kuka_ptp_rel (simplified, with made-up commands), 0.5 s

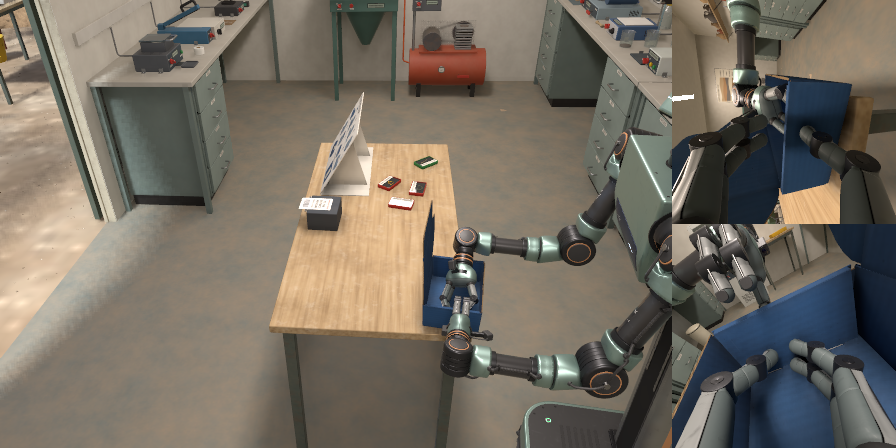R joints 14 -7 78 59 -88 25, 504 23 836, 3 91 -41, 92 -19 -34, 12, tips 0 -15 145, 12 14 146, -12 14 146. L joints 16 8 78 83 -95 -87, 497 72 886, -4 -96 -27, 1 27 -96, 35, tips 0 26 145, 12 -26 146, -12 -26 147. Torso joints 702. Base. Camera 558 1242 1955, 19 -80 -56, -98 -21 -4

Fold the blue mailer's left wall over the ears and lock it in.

R: GRIP(15.5)
L: GRIP(20.1)
L: SET_thumb({thumb_x 0.0, thumb_y 0.8, thumb_z 0.9})
